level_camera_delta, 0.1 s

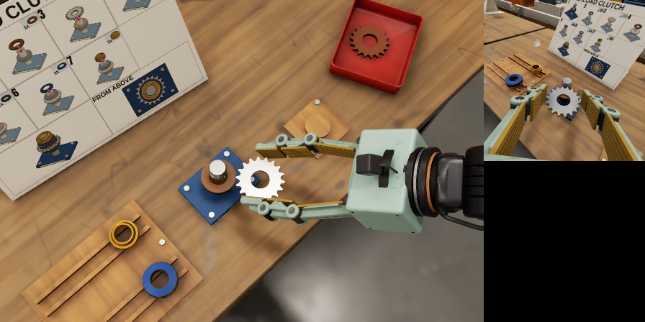R 42 799 264, -80 56 21, 26 1 96, 77. Camera 930, 1 94 34, 100 -1 0

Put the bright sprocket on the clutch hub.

R458485514501506501490
